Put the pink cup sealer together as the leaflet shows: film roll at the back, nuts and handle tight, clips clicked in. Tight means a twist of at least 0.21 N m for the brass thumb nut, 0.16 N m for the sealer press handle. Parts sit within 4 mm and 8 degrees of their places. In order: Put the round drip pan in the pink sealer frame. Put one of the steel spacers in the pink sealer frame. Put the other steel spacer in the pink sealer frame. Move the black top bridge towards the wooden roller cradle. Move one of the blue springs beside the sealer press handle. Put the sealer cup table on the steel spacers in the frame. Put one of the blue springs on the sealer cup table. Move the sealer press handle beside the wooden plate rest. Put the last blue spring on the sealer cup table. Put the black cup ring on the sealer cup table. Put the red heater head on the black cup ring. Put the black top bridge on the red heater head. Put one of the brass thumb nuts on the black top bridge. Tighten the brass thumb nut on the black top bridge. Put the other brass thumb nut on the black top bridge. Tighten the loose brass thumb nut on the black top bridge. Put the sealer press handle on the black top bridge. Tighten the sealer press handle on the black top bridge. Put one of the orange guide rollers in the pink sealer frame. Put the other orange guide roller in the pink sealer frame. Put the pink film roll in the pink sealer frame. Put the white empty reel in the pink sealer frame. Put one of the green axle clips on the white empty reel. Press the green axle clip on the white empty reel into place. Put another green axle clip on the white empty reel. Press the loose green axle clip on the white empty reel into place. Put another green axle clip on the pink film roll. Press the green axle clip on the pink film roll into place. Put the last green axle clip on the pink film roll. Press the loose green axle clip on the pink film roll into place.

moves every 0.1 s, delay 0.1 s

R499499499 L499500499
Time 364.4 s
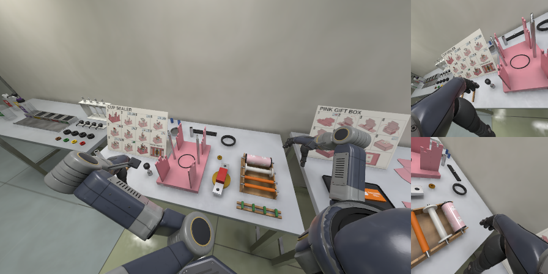C542 R606627358500600500476500597096t515488623i521606624m504606625r487607622l472604602e596617272 L429614319500600500525500403096t515512623i521394624m504394625r487393622l472396602e491604271 E486542

E509507
E530522
E551536
E556540
E541529
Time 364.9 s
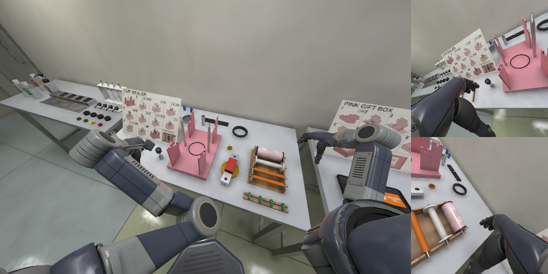C549 R625624340500600500492500600096t515488623i521606624m504606625r487607622l472604602e601615257 L445611331500600500508500400096t515512623i521394624m504394625r487393622l472396602e498602273 E496549

hold
hold
hold
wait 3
L499499499
L499498500501500500500
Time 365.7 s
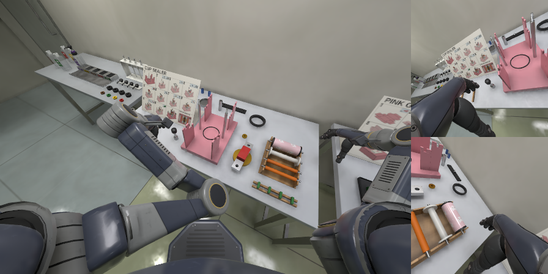C552 R633623331500600500500500600096t515488623i521606624m504606625r487607622l472604602e603614250 L453610336500600500500500400096t515512623i521394624m504394625r487393622l472396602e501601274 E500552

L498495503502500500500
L496491507504499499500e496500506
L495486511507498499500e493502508
L493481514509498499500e492502511
L492475518511498499500e490501514
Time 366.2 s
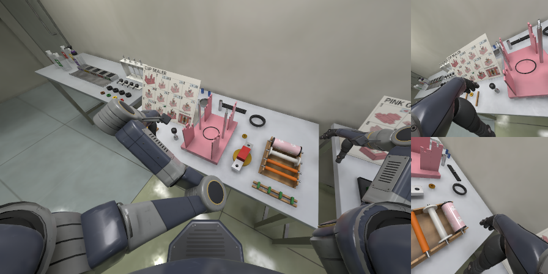C552 R633623331500600500500500600096t515488623i521606624m504606625r487607622l472604602e603614250 L451604341501600510503509400096t515512623i521394624m504394625r487393622l472396602e499601278 E500552

L490470520513498499500e487501516
L489465521515498499500e484501518
L489461522516498499500e481502519
L488456522517498499500e478502521
L488452520518499500500e475502521
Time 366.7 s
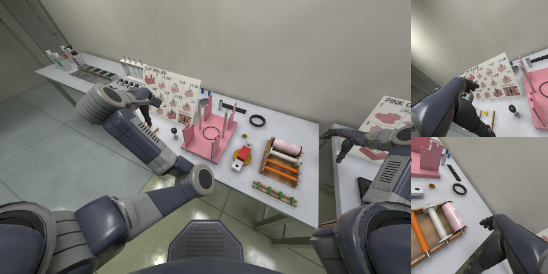C552 R633623331500600500500500600096t515488623i521606624m504606625r487607622l472604602e603614250 L446584355501593536506536407096t515512623i521394624m504394625r487393622l472396602e489601288 E500552

L489450518519500501500e472502521
L491448515519501501500e468503520
L493448512519502501500e464503519
L496450510518504502500e461502517
L500453507516505503500e458501516
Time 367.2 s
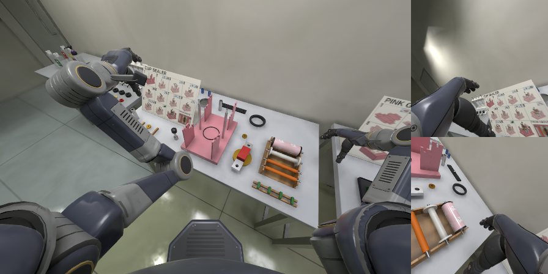C552 R633623331500600500500500600096t515488623i521606624m504606625r487607622l472604602e603614250 L442555364500576565502565424096t515512623i521394624m504394625r487393622l472396602e471602300 E500552

L504458505514506504500e455502513
L507465503512507504500e452503509
L509474502509508504500e450502505
L511484501506509504500e449502500
L512492501503510504500e449500497
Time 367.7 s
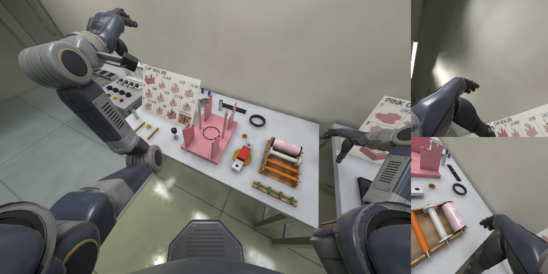C552 R633623331500600500500500600096t515488623i521606624m504606625r487607622l472604602e603614250 L447538367504562578487578439096t515512623i521394624m504394625r487393622l472396602e445602304 E500552

L511498500500510504500e449497494
L508499498498509504500e448491493
L504497494498508505500e447484492
L500497492496506507500e446478491
L497500491495504508500e447473487
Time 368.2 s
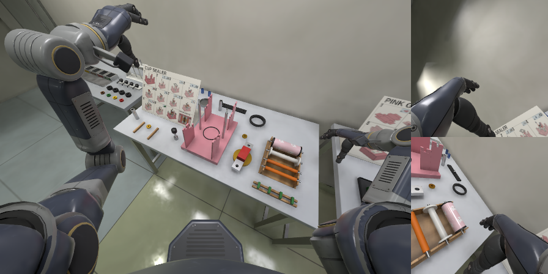C552 R634623331500600500500500600096t515488623i521606624m504606625r487607622l472604602e603614250 L451537366508566574470573439096t515512623i521394624m504394625r487393622l472396602e416595300 E500552

L495507491493503507500e449472482
L494514491492502506500e453473477
L494520492491502505500e457475472
L493525492490502504500e462476469
L491530491489500502500e466478467
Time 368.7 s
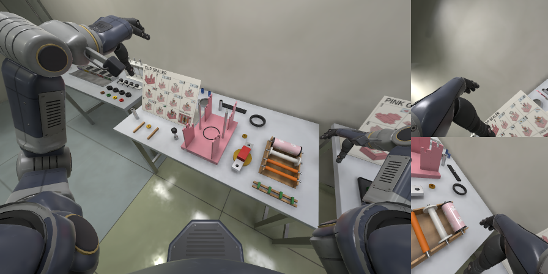C552 R634623331500600500500500600096t515488623i521606624m504606625r487607622l472604602e604614250 L448547361502578563459558429096t515512623i521394624m504394625r487393622l472396602e391581287 E500552

L489533490488499500500e472480467
L487534489487499499500e476481467
L485533489487498498500e479482467
L483532488487496497500e483482469
L483529488488495496500e486485471
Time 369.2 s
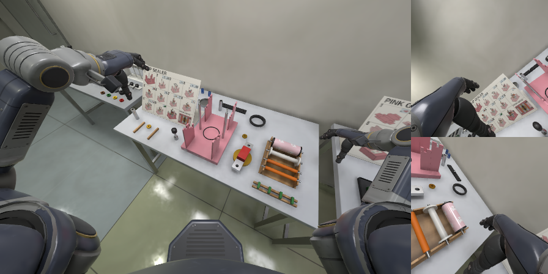C552 R634623331500600500500500600096t515488623i521606624m504606625r487607622l472604602e604614250 L441566355502591542464540416096t515512623i521394624m504394625r487393622l472396602e378571269 E500552

L485526488490495496500e490486475
L486522489491496496500e493489479
R500499499 L488518490492496497500e495491484
L490514491494496497500e497491487
L493511493495497498500e497494490
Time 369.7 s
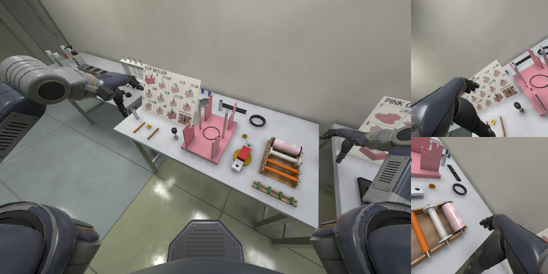C552 R634623331500600500500500600096t515488623i521606624m504606625r487607622l472604602e604614250 L434578350506596527474528408096t515512623i521394624m504394625r487393622l472396602e374565257 E500552

L495506495e499497495
Le500500499
L500500499500500500500
hold
hold
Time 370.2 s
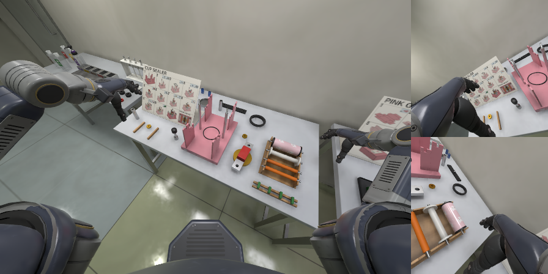C552 R634623331500600500500500600096t515488623i521606624m504606625r487607622l472604602e604614250 L433580349506597525475526407096t515512623i521394624m504394625r487393622l472396602e374564256 E500552

hold
hold
L499499498
L499498497
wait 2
L500500499
Rt500498500i500503499m500501500
Rt500492496i500510495m500506497r500503499l500501499
Rt499485491i500515491m500514491r500509495l499506496
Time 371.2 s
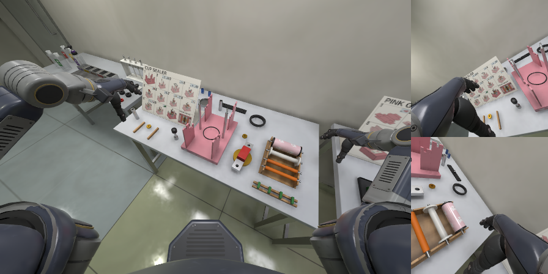C552 R634623331500600500500500600096t515486622i521607624m504607625r487607622l472604602e604614250 L433580348506597525475526407096t515512623i521394624m504394625r487393622l472396602e374564255 E500552

Rt501480487i500519487m500516489r500518488l498513490
Rt501484487i500517486m500516487r500519486l498516486
Rt504490491m500511491l498515485
Rt501496495i500505494m500507494r500508493
Rt499499499l499506493
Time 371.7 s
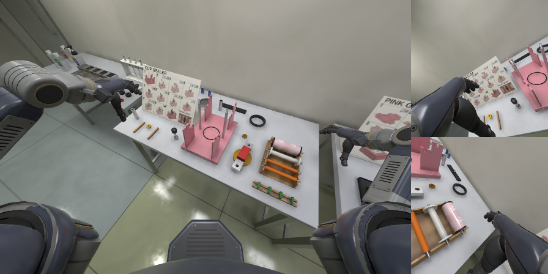C552 R634623331500600500500500600096t517464607i521628608m504628610r487628607l470620589e604614250 L433580348506597525475526407096t515512623i521394624m504394625r487393622l472396602e374564255 E500552

Rt498501501i500498501m500499501r500498502l501499501
R488496502500497500500t498508508i500489509m500489509r500488510l502489511
R472492506500492500500t499512510i500489510m500488510r500488510l502488511
R459490510500488500500t500511509i500489509m500488509r500487509l501495505
R452488512500486500500t500508505i500494504m500495504r500494504l500496503
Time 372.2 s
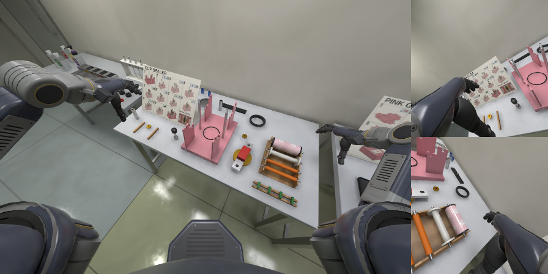C552 R626621333500600500492500600096t515473615i521620616m504620617r487620614l472612597e603614253 L433580348506597525475526407096t515512623i521394624m504394625r487393622l472396602e374564255 E500552

R449487512500485500500t500505502i500493504m500495503r500495503
R449487512500485500500t500504502m500496503e500497513
R449487512500485501500i500498501m500499501e502495515
R449487512500485501500t500506501i500492503m500495502e501494519
R449487512500486500500t500497498i500499500m500499500e499493522 L500499499
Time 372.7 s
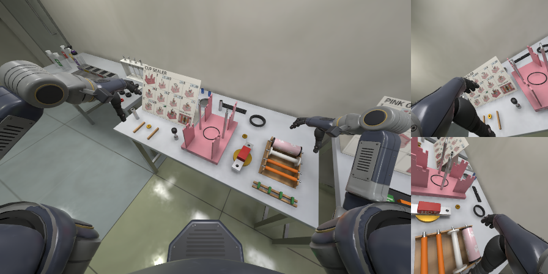C552 R598614340500600500464500593096t515481619i521612620m504614622r487613618l472610598e603612261 L433580348506597525475526407096t515512623i521394624m504394625r487393622l472396602e374564255 E500552

R450487512500486500500t500499499i500501500e499492524
R450486512501485501500t500499501e498490526
R449487512500485501500t500502501e497489527
R449487512500485501500t500501501
R450487512500485501500
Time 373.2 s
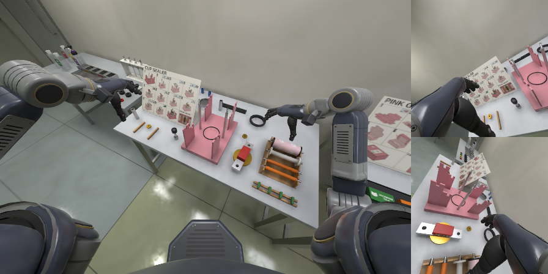C552 R570607347500600499440501580096t515482620i521612621m504612622r487613618l472610598e601607275 L433580348506597525475526407096t515512623i521394624m504394625r487393622l472396602e374564255 E500552

R450487512501486500500
R449487512501486500500
R449487512500485501500
R450487512500485501500e483480532
R450487512501485500500e481479531
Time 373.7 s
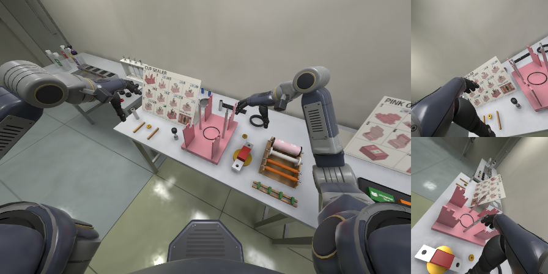C552 R542600354500600499420500559096t515481620i521612621m504612622r487613618l472610598e593598293 L433580348506597525475526407096t515512623i521394624m504394625r487393622l472396602e374564255 E500552

R450487512501486500500e476479531
R450487512500486501500e472479530
R450486512500485501500e469478528
R450486512501485501500e466476526
R450487512501486501500
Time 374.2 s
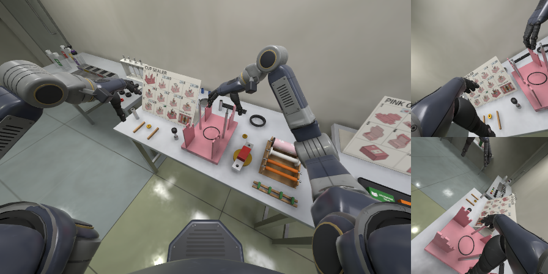C552 R514593361500600499406500534096t515481620i521612621m504612622r487613618l472610598e578585309 L433580348506597525475526407096t515512623i521394624m504394625r487393622l472396602e374564255 E500552

R452488511501486500500
R455488511501487500500
R463489508501489501500
R474492505501492501500
R487496503
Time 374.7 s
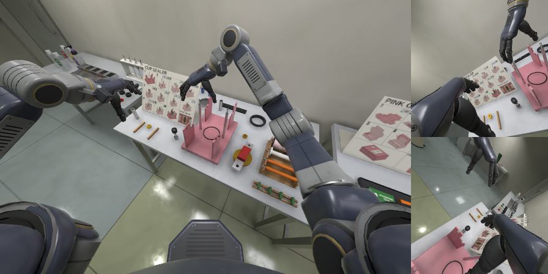C552 R490587367500600500401500511096t515481620i521612621m504612622r487613618l472610598e558573317 L433580348506597525475526407096t515512623i521394624m504394625r487393622l472396602e375564255 E500552

R496498500500499500500
R501499499
hold
hold
hold
hold
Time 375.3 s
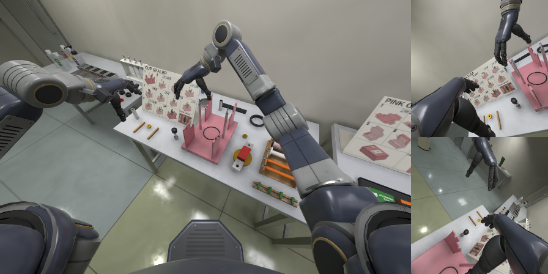C552 R487587368500600500400500509096t515481620i521612621m504612622r487613618l472610598e557572317 L433580348506597525475526407096t515512623i521394624m504394625r487393622l472396602e374564255 E500552

R502499498
hold
R502499498
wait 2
B501500500
B505500500
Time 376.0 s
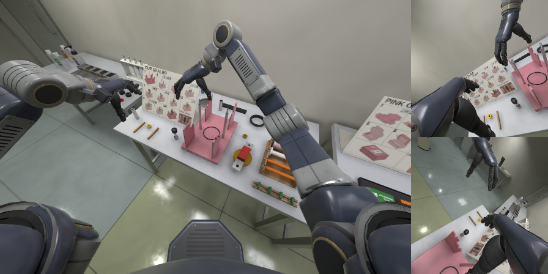C552 R488586368500600500400500509096t515481620i521612621m504612622r487613618l472610598e557572317 L433580348506597525475526407096t515512623i521394624m504394625r487393622l472396602e374564255 E500552

B512499500
B519498499
B526498499
B533497499
B540497498
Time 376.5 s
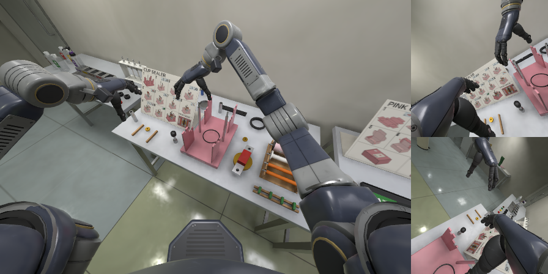C552 R488587368500600500400500509096t515481620i521612621m504612622r487613618l472610598e557572320 L433580348506597525475526407096t515512623i521394624m504394625r487393622l472396602e375564258 E500552

B544497498
B548496498
B551496498
B554496498
B555496498
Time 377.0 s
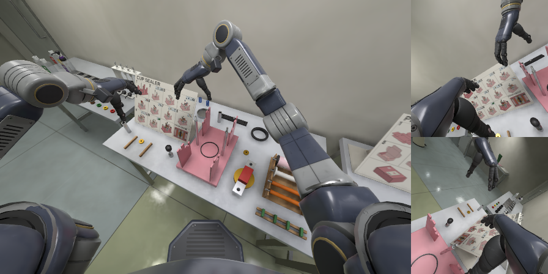C552 R488586368500600500400500509096t515481620i521612621m504612622r487613618l472610598e557572320 L433580348506597525475526407096t515512623i521394624m504394625r487393622l472396602e375564258 E500552

B556495498
B555495498
B553496498
B551496498
B547496499
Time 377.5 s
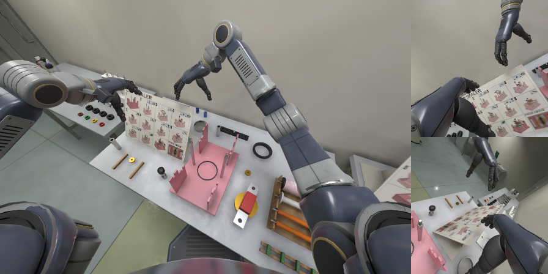C552 R488587367500600500400500509096t515481620i521612621m504612622r487613618l472610598e557572319 L433580348506597525475526407096t515512623i521394624m504394625r487393622l472396602e374564257 E500552

B542497499
B537497498
B531498499
B524498499
B517499499
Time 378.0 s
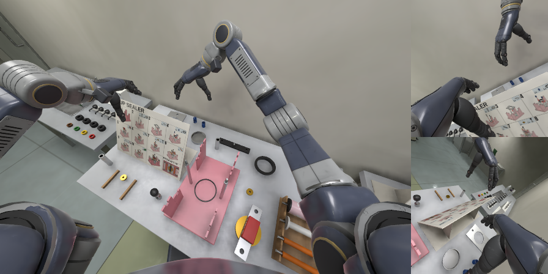C552 R488587367500600499400500509096t515481620i521612621m504612622r487613618l472610598e557572317 L433580347506597525475526407096t515512623i521394624m504394625r487393622l472396602e374564255 E500552

B510499500
hold
hold
hold
hold
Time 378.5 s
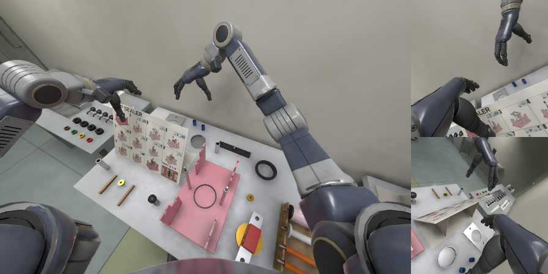C552 R488586367500600500400500509096t515481620i521612621m504612622r487613618l472610598e557572317 L433580347506597525475526407096t515512623i521394624m504394625r487393622l472396602e374564255 E500552

hold
hold
hold
hold
R501515498
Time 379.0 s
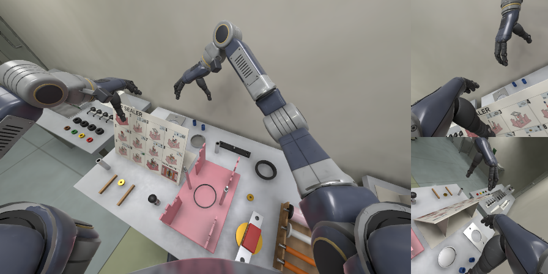C552 R488586368500600500400500509096t515481620i521612621m504612622r487613618l472610598e557572317 L433580348506597525475526407096t515512623i521394624m504394625r487393622l472396602e374564255 E500552

R502533499
R502544500
R502548500
R502550499
R502550498e505525490
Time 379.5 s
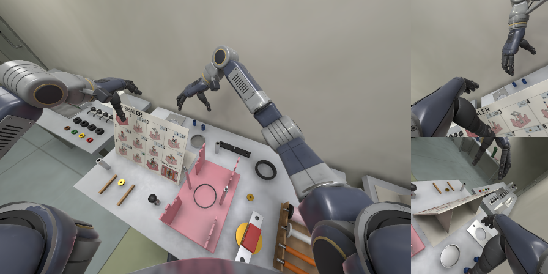C552 R488607368500600500400500509096t515481620i521612621m504612622r487613618l472610598e559586313 L433580348506597525475526407096t515512623i521394624m504394625r487393622l472396602e374564255 E500552

R502550498e504522490
R502550499
R502550499
R502550499
R502547499
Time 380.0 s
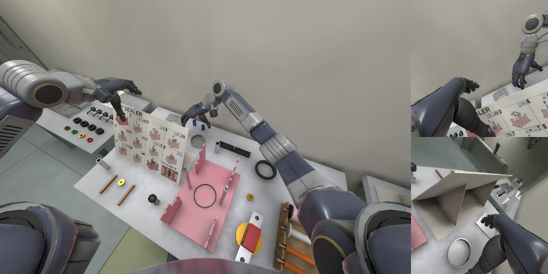C552 R489635368500600499400500509096t515481620i521612621m504612622r487613618l472610598e559598307 L433580348506597525475526407096t515512623i521394624m504394625r487393622l472396602e374564255 E500552

R501542499
R501532499
R502522499
R501511499
hold
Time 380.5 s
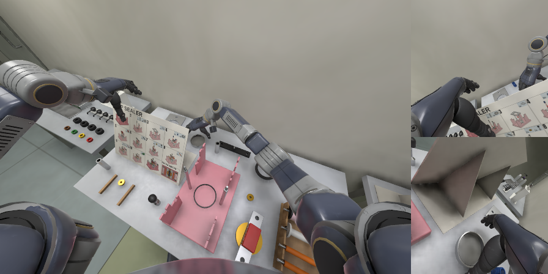C552 R489654368500600499400500509096t515481620i521612621m504612622r487613618l472610598e556602304 L433580348506597525475526407096t515512623i521394624m504394625r487393622l472396602e374564255 E500552

hold
hold
hold
R501511499501501500500t500505503i500495503m500496503r500496502l500496503
R501523500t500512505i500488505m500489504r500488503l501490506
R501526499t500513504i500486504m500488503r500488503
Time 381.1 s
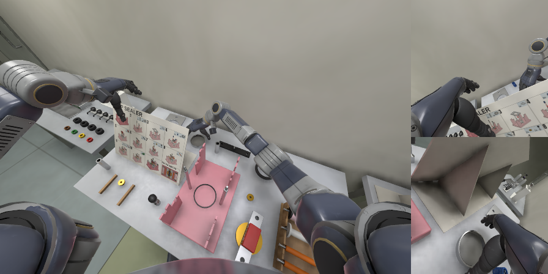C552 R489658368500600500400500510096t515483621i521610622m504610623r487611619l472608600e555604303 L433580348506597525475526407096t515512623i521394624m504394625r487393622l472396602e374564255 E500552

R500520499t500512502i500488502m500488501r500491502l501491505
R500511499t500508500i500489500m500488500r500488501l500496502
R501503499t500502500i500496500m500495500r500495500
Rt500504501i500499500m500499500r500494500l500495502
Rt501517502i500497501m500499500
